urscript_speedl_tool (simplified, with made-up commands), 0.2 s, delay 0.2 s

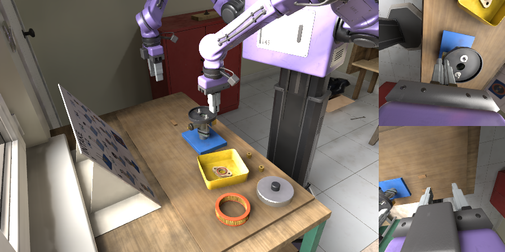R -156 413 1007, 0 100 0, -48 0 88, 50. L 59 469 817, 0 100 0, -88 0 -48, 4. Base. Camera 606, -3 55 83, 100 6 0

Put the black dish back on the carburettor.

right: speedl(in_tool([0.000, 0.000, 0.000, 0.00, 0.00, 0.00]), a=5)
right: rq_move(121)
left: speedl(in_tool([0.000, 0.000, 0.000, 0.01, 0.00, -0.04]), a=5)
left: rq_move(207)
set_base([0.000, 0.000, 0.00])
